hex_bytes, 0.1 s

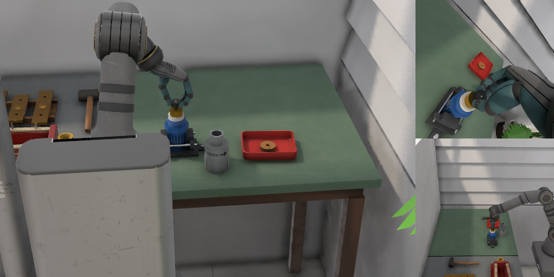R -81 798 1429, 0 100 0, 100 1 -5, 15, tips 14 26 104, 21 53 105, 5 53 105. Base. Camera 935, 0 53 85, 100 1 0

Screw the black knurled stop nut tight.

8047FD8017FB7FCA30FE77EB7FE801800800800800800800800800800
